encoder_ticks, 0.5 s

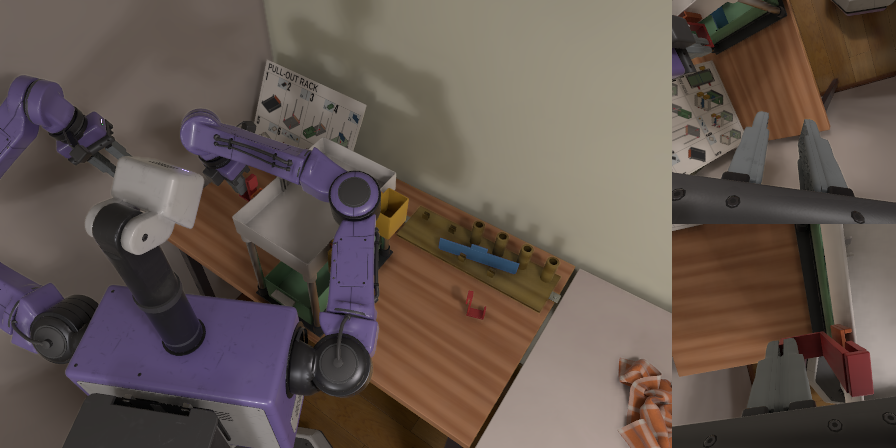R joints 110 3 92 79 -41 -125 -32, 489 59 306, 22 -12 -97, -49 -87 0, 3. L joints 144 72 77 111 84 122 -147, 402 264 436, 21 -30 -93, -44 82 -37, 30. Torso joints 704. Base. Camera -292 -342 1186, 62 15 -77, 17 -98 -5
3301,2082,3094,2943,1583,621,1687,3,3692,2868,2929,3312,2999,3433,381,30,704,0,0,2048

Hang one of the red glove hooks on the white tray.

3294,2095,3094,2964,1575,627,1683,0,3692,2868,2929,3312,2999,3433,382,30,704,0,0,2048
